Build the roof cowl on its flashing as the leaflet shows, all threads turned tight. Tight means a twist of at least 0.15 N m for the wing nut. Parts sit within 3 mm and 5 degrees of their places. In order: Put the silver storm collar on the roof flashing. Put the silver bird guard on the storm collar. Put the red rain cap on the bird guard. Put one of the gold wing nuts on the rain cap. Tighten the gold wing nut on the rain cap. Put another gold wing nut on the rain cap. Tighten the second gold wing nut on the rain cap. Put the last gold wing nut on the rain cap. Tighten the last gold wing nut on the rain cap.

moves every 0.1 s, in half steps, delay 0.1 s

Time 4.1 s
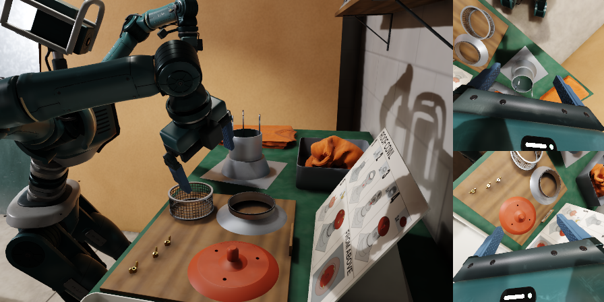C519 R490556394514585551568454558110e409520365 L470529535501600499482501598110e417488586

R518572501533528520500e517576487
R523572517531522522500e526572493
R528572532529518524500e536564500
R530568544525514525500e540562506
R533562554521510525500e547554513 Le500500500
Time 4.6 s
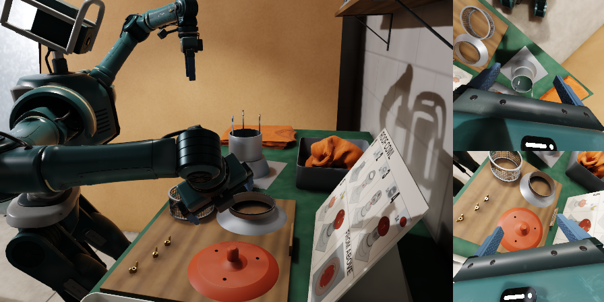C519 R497575398512569571587458526110e414540362 L470529535501600499482501598110e417488586

R535554562517508525500e553542517
R538546574515506525500e563536523
R534542574509502523500e557524525
R530532570505500520500e555512527
R528524568501500520500e555506529
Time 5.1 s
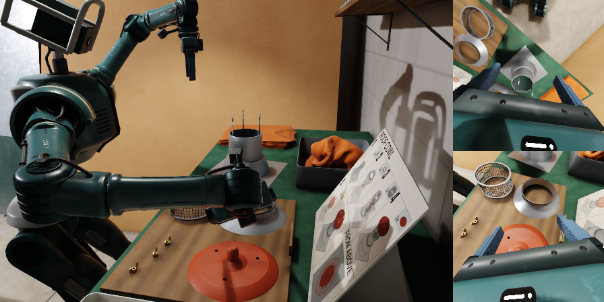C519 R505588414502561579595475517110e429552368 L470529535501600499482501598110e417488586

R527518564497500518500e554502531
R525512557495498514500e548496531
R521508551493498512500e543486528
R520504543491500510500e539482526
R518502537490500507500e535486526
